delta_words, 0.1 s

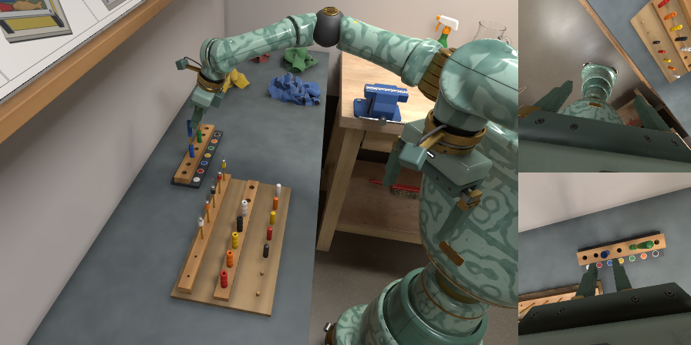R -150 557 829, -34 94 6, 18 0 98, 28. L 258 388 373, 0 100 0, -41 0 91, 110. Base. Camera 1587, 3 67 74, 100 -4 0

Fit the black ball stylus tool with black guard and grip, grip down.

R right 24 up 7 near 28 tipaway 0 L right 0 tipaway 0 B500500500
